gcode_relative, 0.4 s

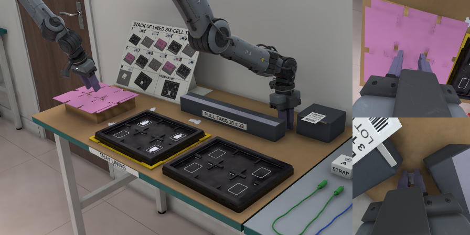R 504 -336 14, -5 -13 -99, -94 34 0, 16. L 197 346 105, 34 3 -94, 5 -100 -1, 38. Base. Camera -727 -1087 732, 62 66 -42, 70 -71 -7

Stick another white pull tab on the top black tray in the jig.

T1 G91 G1 X0.2 Y-0.5 Z20.0 A0.0 B0.0 C0.0 S26.9
